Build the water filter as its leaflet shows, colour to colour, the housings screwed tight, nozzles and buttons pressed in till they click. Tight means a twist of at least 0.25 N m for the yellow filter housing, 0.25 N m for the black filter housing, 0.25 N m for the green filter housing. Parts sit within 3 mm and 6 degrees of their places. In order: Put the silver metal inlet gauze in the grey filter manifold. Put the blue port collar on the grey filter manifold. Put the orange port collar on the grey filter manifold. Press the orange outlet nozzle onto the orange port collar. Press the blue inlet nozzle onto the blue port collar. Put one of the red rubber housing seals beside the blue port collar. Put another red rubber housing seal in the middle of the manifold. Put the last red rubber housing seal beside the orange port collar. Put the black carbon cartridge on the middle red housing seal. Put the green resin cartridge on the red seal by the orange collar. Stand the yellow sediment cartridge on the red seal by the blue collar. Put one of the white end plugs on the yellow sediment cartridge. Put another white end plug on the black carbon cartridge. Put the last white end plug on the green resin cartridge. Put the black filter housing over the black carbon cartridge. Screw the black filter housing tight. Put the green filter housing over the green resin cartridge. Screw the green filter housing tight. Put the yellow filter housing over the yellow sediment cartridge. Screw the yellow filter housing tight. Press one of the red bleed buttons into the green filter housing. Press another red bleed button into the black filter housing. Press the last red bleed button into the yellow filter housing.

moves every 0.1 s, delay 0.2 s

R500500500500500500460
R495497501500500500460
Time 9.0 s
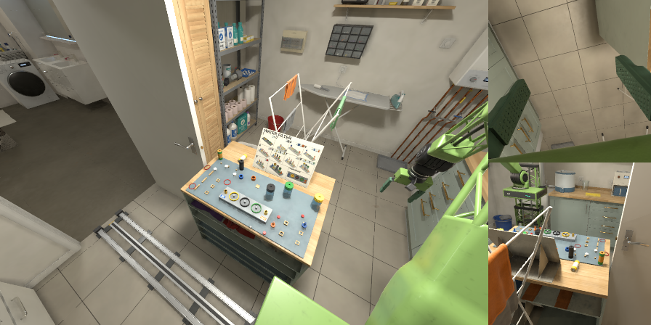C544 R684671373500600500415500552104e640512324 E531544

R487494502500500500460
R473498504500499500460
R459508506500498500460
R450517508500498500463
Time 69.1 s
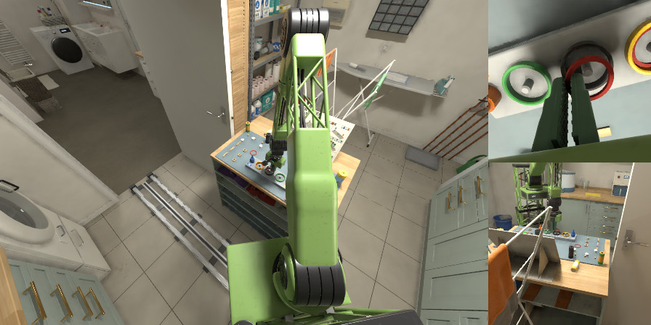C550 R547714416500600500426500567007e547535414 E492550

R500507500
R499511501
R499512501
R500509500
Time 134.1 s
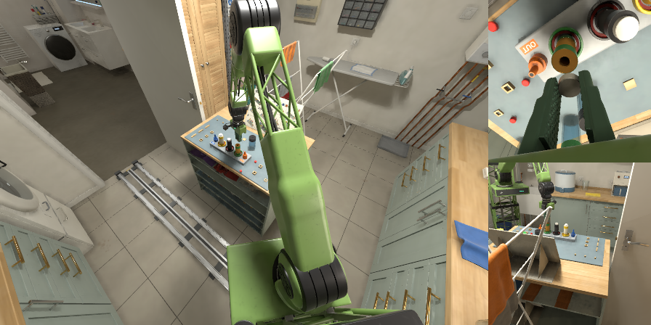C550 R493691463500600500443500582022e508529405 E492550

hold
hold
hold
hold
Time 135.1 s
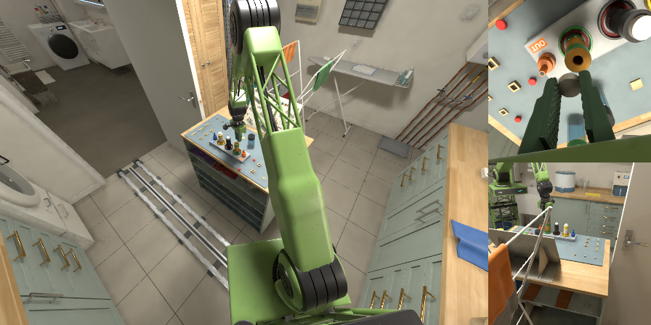C550 R492691463500600500443500582022e508529404 E492550

R494512503
R498504501
hold
hold
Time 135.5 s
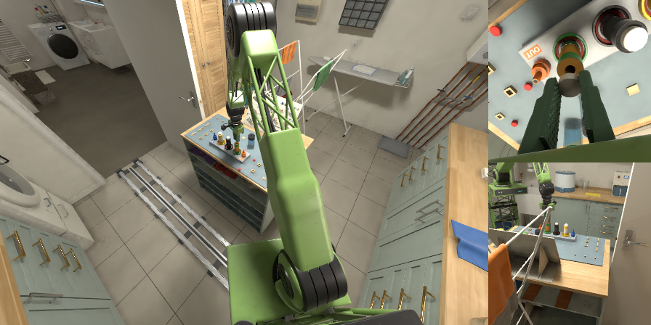C550 R489694464500600500443500582022e506532406 E492550

hold
hold
hold
R499500501
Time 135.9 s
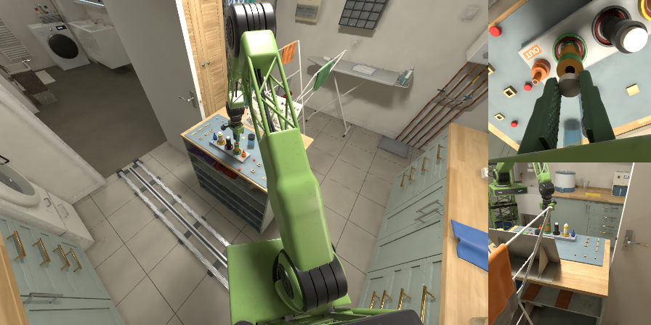C550 R489694464500600500443500582022e506532406 E492550

hold
hold
hold
R500506500
R500512499
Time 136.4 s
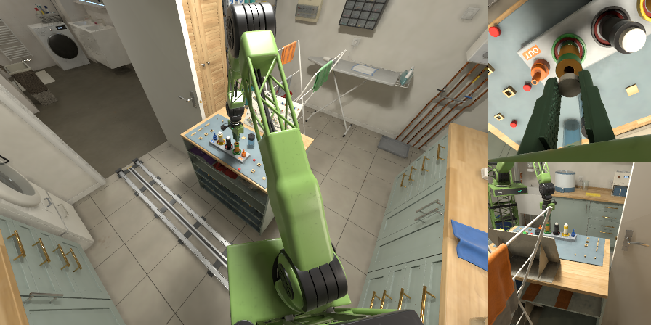C550 R489694464500600500443500582022e506532406 E492550

R500514500
R500511500
R500509499
R500508500
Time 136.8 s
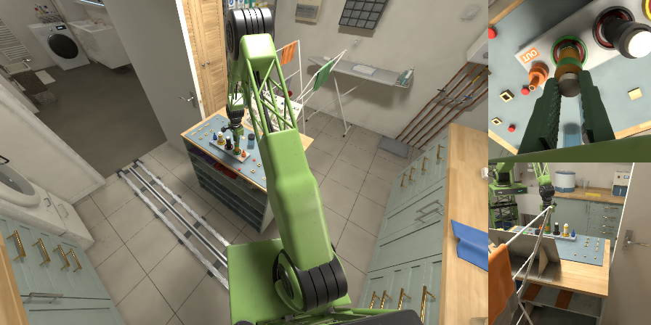C550 R489699464500600500443500582022e505535409 E492550

R500505500
hold
hold
R500500500500500500540
R500499500500500500540
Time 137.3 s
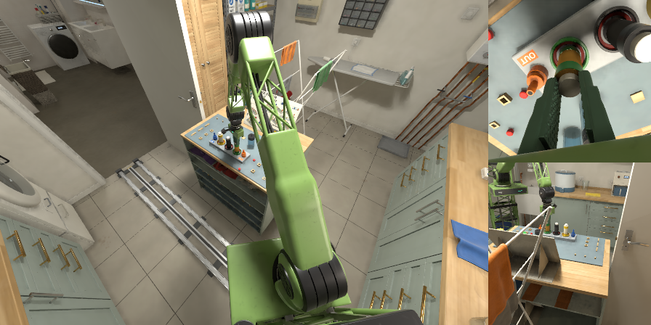C550 R489701464500600500443500582022e505537410 E492550

R500498500500500500539
R500497500500499500500
R502493502500496500500
R505488504500491500500
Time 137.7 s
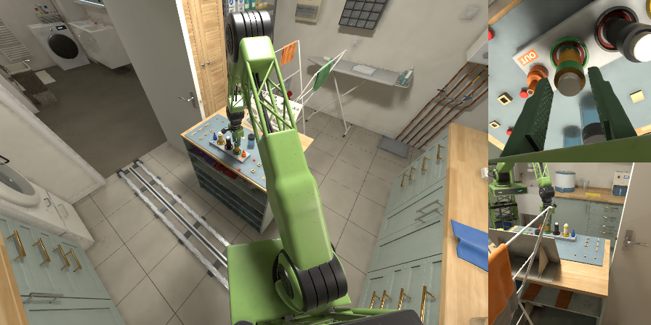C550 R489700464500600500443500582056e505536409 E492550

R509489508500483500500
R512494511500475500500
R514497513500470500500
R516498513500468500500
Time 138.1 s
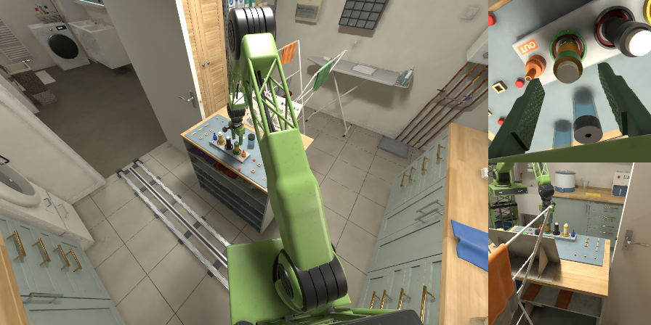C550 R492696467500600500425500566063e508534409 E492550

R516498513500467500500
R516499514500467500500
R516500514500467500500
R516500514500467500500
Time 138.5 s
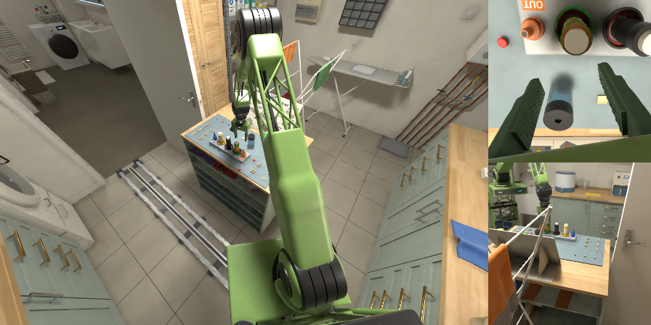C550 R498695472500600500404500529063e513535411 E492550

R516500514500468500500
R516500514500468500500
R516500515500467500500
R516501514500467500500
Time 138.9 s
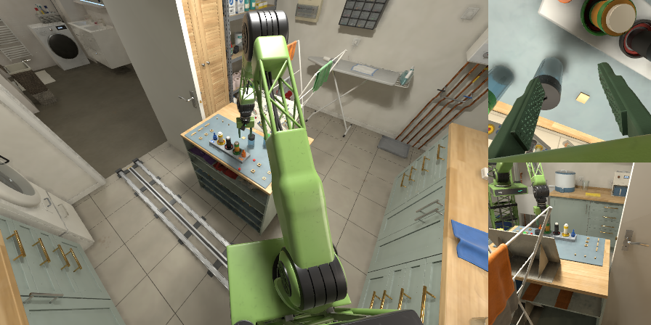C550 R505695478500600500402500481063e518537413 E492550

R516501513500468500500
R515501513501469500500
R512500511501474500500
R509500508500481500500
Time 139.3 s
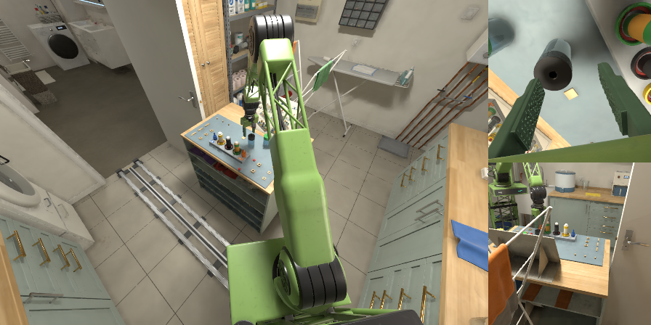C550 R512695484500600500423499437063e523540416 E492550

R505500504500490500500
R502500501
R500499500
hold
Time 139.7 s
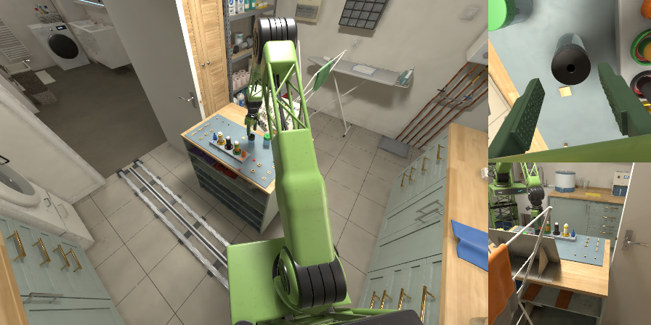C550 R515695487500600500440500420063e525541417 E492550

hold
hold
R499508499
R499517498
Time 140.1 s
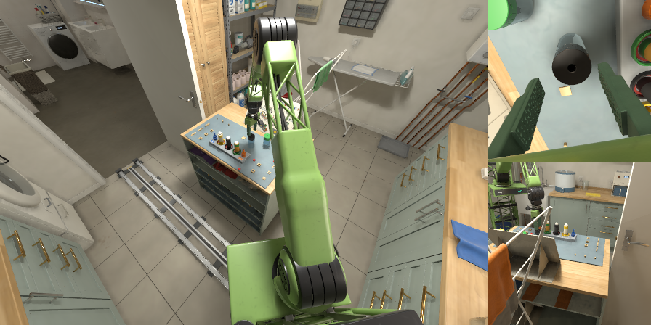C550 R515695487500600500439500420063e525541417 E492550

R499524498
R500524499
R500522500
R500517500
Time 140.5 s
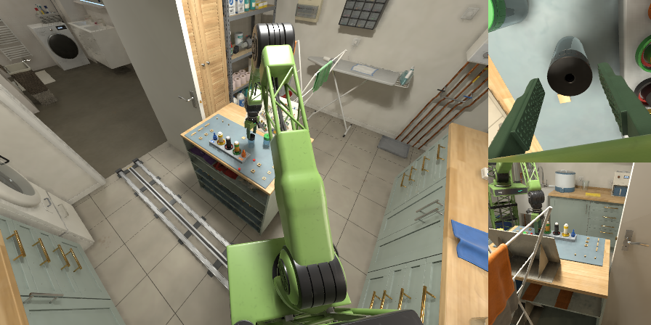C550 R515704486500600500439500420063e524546420 E492550

R500510500
hold
hold
hold
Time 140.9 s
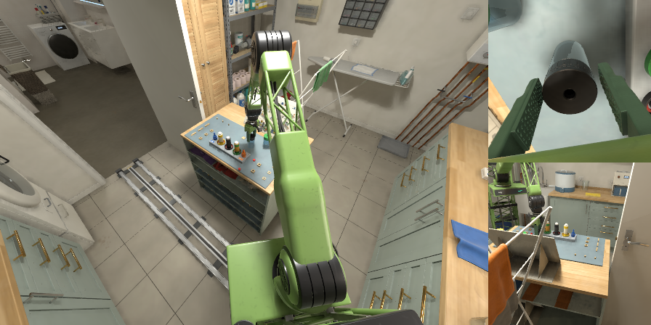C550 R515709486500600500439500421063e524550422 E492550

R500500500500500500460
R500500500500500500460
R500500499500500500460
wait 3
R500500501500500500460
R500500500500500500490
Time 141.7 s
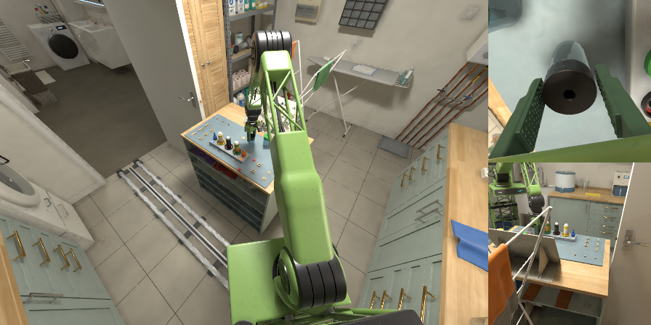C550 R515709486500600500439500421051e524550422 E492550

R500498500500500500490
R500488500500500500490
R499476500500499500500
R495462498500493500500
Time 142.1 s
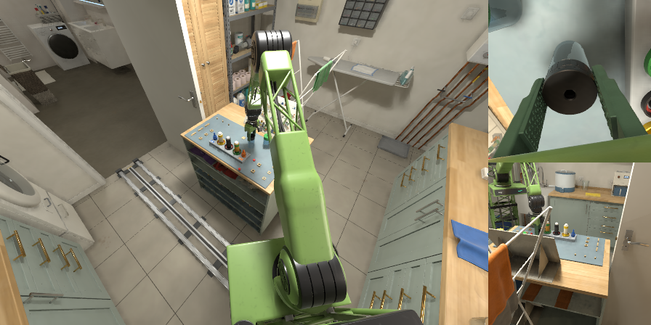C550 R515707486500600500439500421050e524548421 E492550

R489455497500486500500
R481457496500477499500
R476465495500471499500
R474475494500468500500
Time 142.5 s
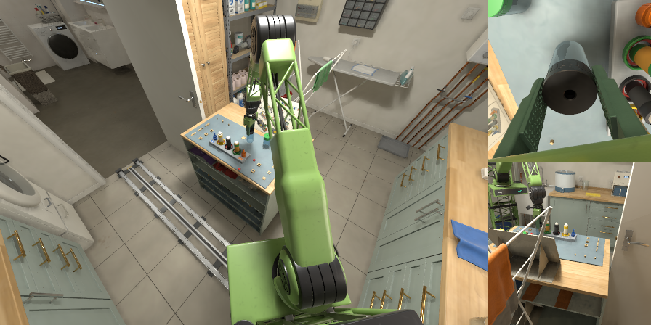C550 R510690485500600500457500410050e522536413 E492550

R475480493499468500500
R475485494500469500500
R475487495500470500500
R479490495500473500500
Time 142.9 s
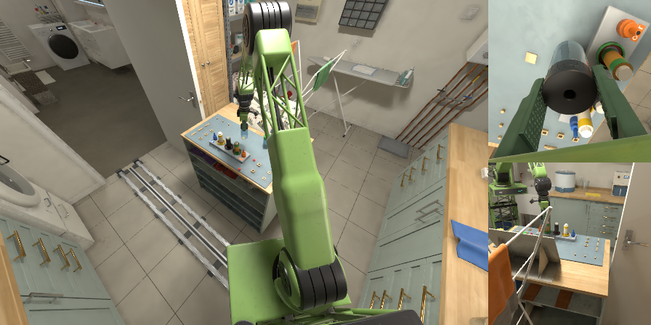C550 R498680482500600500508500400050e516530408 E492550

R480492495500475501500
R478492495500473501500
R476491494500470500500
R475491494500468500500
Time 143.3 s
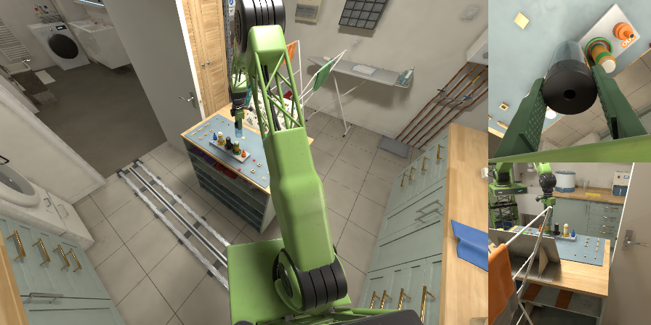C550 R490676480500600500542500409050e510528404 E492550

R475492494500468500500
R476492494500470500500
R477495494500472500500
R482500496500478500500
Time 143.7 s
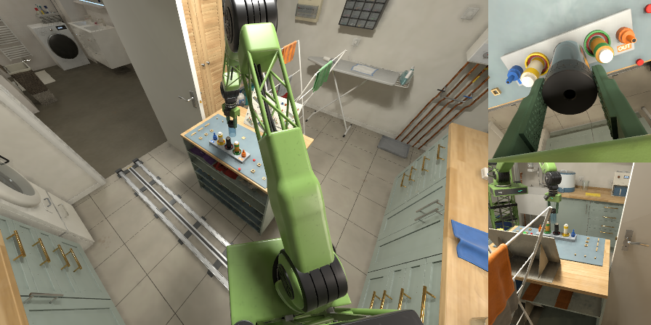C550 R478672478500600500582500443050e504526401 E492550

R488505497500485500500
R494504499500493500500
hold
hold
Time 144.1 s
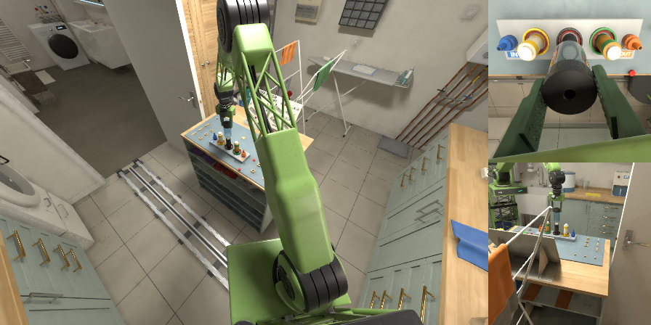C550 R474674477500600500591500459050e500527401 E492550

hold
R501505499
R501511499
R501521500
R500529500
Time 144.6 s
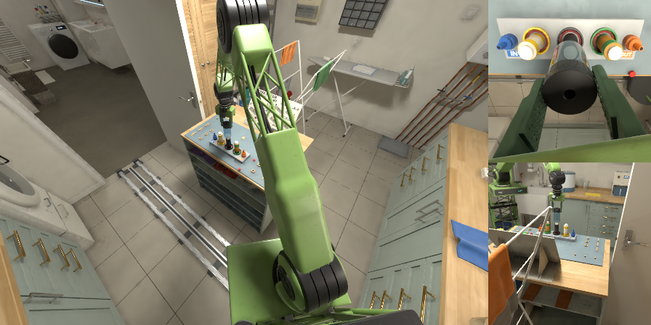C550 R474676476500600500591500459050e500528402 E492550

R500535500
R500536500
R500533500
R500527500
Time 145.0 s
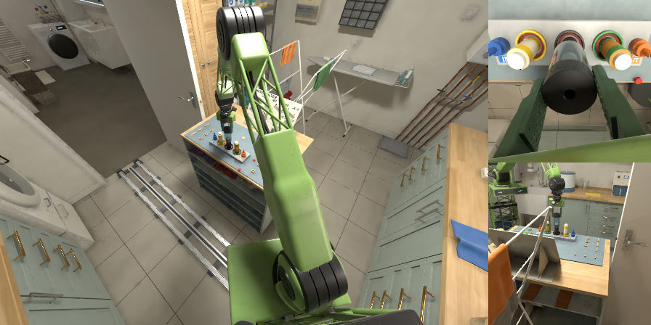C550 R474688476500600500591500459050e498537407 E492550

R500519500
R500512500
hold
R500502500500502500500
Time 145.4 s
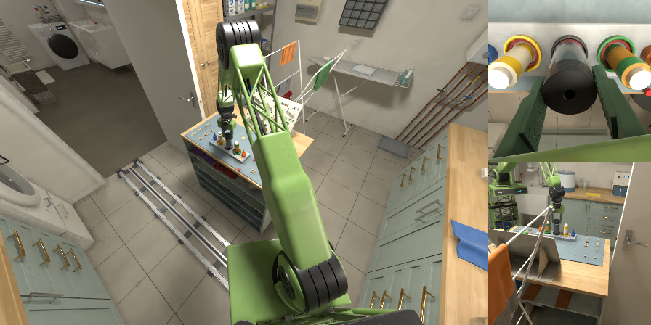C550 R474699476500600500591500459050e496543411 E492550

R500502500500517500500
R500502500500533500500
R500502500500541500500
R500502500500542500500
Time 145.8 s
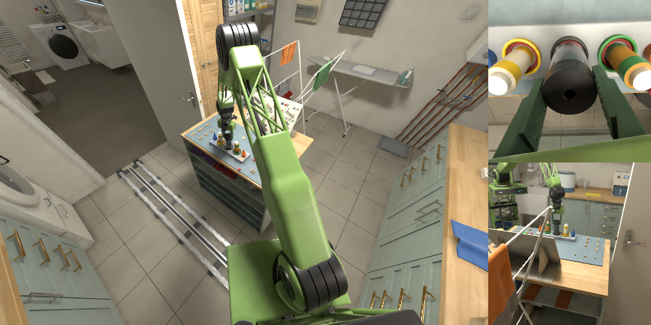C550 R474699476500600500579500438050e496543411 E492550

R500502500500543500500
R500502500500543500500
R500502500500543500500
R500502500500543500500
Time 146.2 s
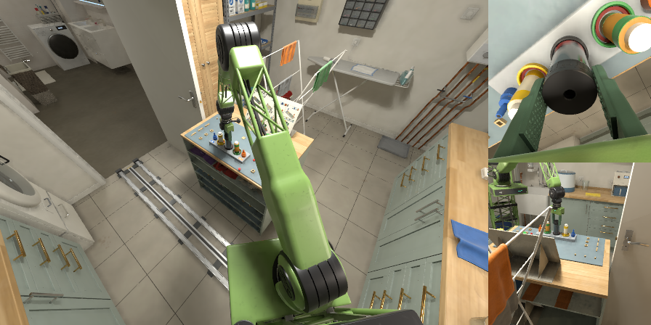C550 R474699476500600500535500406050e497543411 E492550

R500502500501543500500
R500502500501542500500
R500502500500542500500
R500502500500543500500
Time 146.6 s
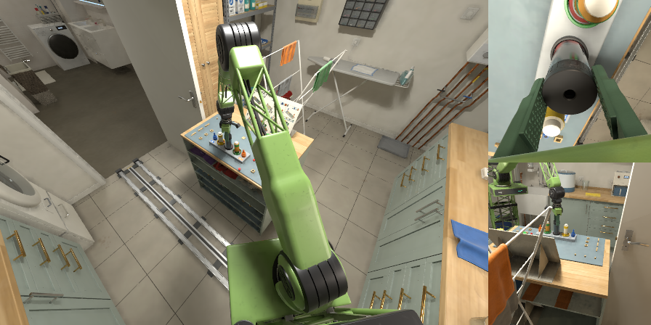C550 R474699476500600500466500406050e497543411 E492550

R500502500500543500500
R500502500500543500500
R500502500500543500500
R500502500500542500500
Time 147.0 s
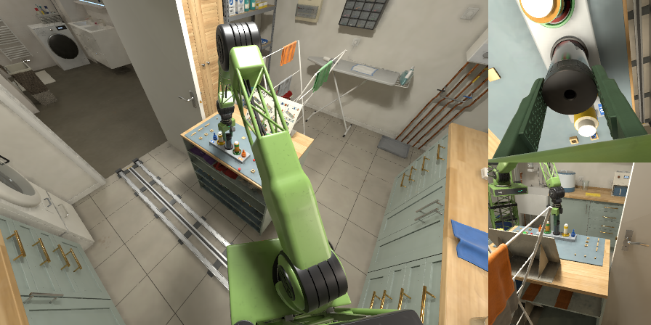C550 R474699476500600500422500438050e497543411 E492550

R500502500500542500500
R500502500500543500500
R500502500500543500500
R500502500500543500500
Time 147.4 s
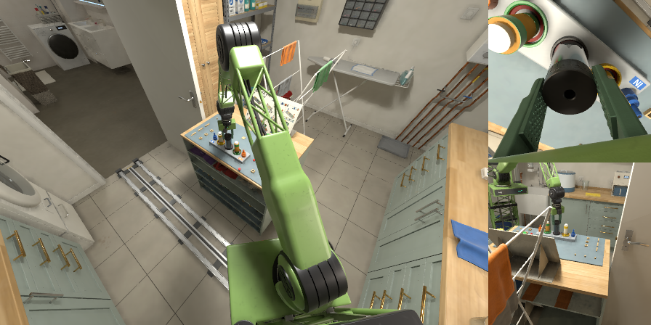C550 R474699476500600500400500496050e497543411 E492550

R500502500500543500500
R501502500500543500500
R501502500500542500500
R500502500500542500500
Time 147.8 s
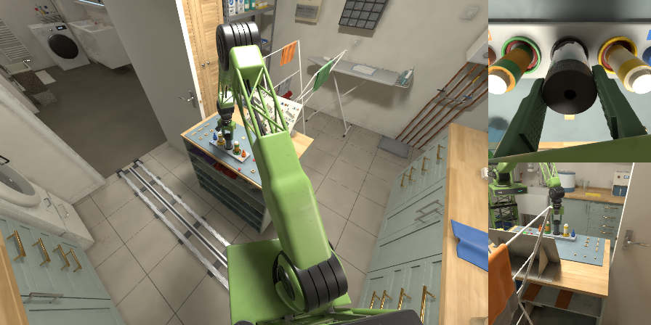C550 R474699476500600500417500555050e497543411 E492550

R500502500500543500500
R500502500500543500500
R500502500500543500500
R500502500500543500500
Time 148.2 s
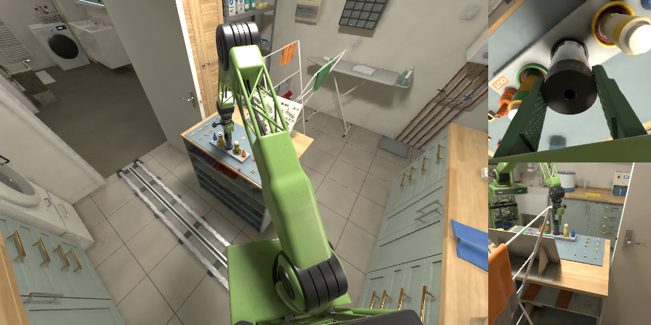C550 R474699476500600500465500594050e497543411 E492550

R500502500500543500500
R500502500500540500500
R500502500500525500500
hold
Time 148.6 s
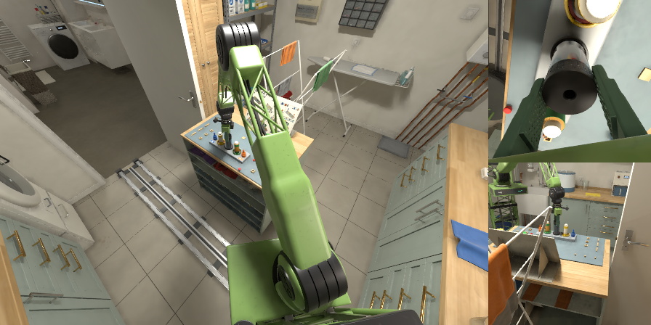C550 R474699476500600500533500594050e496543411 E492550

hold
hold
R500503499500501500510
R500503499500501500507
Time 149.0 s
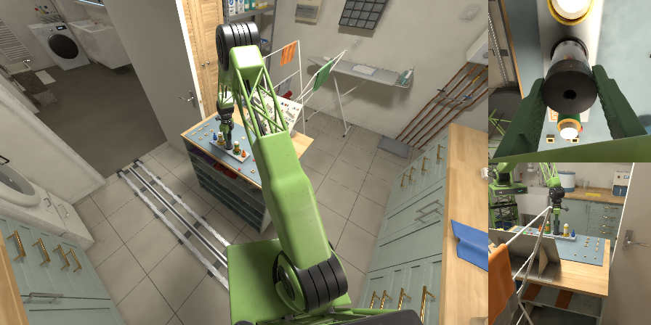C550 R474699476500600500540500592050e496543411 E492550

hold
hold
R500498500500490500500
R500498501500474500500
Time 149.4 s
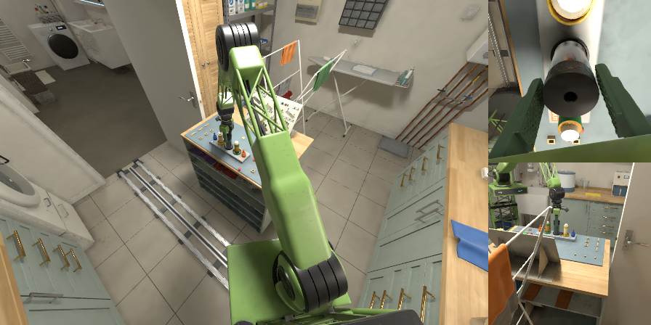C550 R474700476500600500541500591057e496543411 E492550

R500498500500462500500
R501499500500458500500
R500499500500458500500
R500500500499458500500
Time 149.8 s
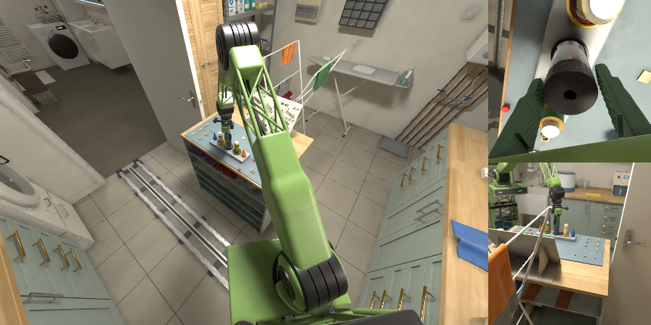C550 R474699476500600500493499600057e497543411 E492550

R500500500500458500500
R500500500500458500500
R500500500500459500500
R500500500500459500500
